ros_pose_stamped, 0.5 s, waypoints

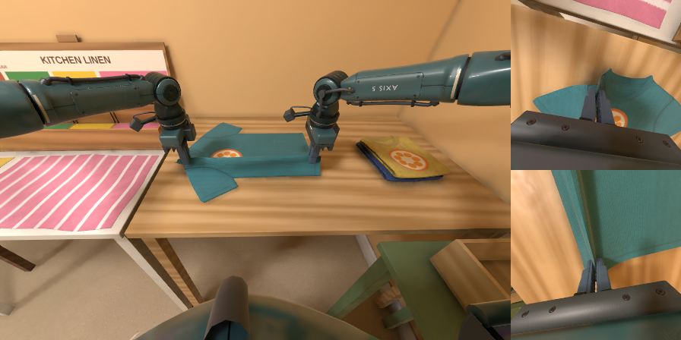R 547 -222 52, 7 -1 -100, 99 -8 7, 5. L 578 152 51, 7 -1 -100, 99 -8 7, 5. Base. Head -6 41. Camera 113 -8 402, 75 -7 -66, -10 -100 0
right_pose: {position: {x: 0.5471, y: -0.2224, z: 0.0515}, orientation: {x: 0.735, y: 0.678, z: 0.023, w: 0.028}}
right_gripper: {position: 0.0050}
left_pose: {position: {x: 0.5785, y: 0.1516, z: 0.0513}, orientation: {x: 0.733, y: 0.679, z: 0.023, w: 0.027}}
left_gripper: {position: 0.0048}
base: {forward: 0.0000, left: 0.0000, turn_left: 0.000}
head: {pan: -0.100, tilt: 0.721}

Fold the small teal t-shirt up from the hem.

right_pose: {position: {x: 0.5646, y: -0.2242, z: 0.0866}, orientation: {x: 0.733, y: 0.676, z: 0.054, w: 0.063}}
right_gripper: {position: 0.0067}
left_pose: {position: {x: 0.5962, y: 0.1507, z: 0.0862}, orientation: {x: 0.732, y: 0.677, z: 0.056, w: 0.059}}
left_gripper: {position: 0.0061}
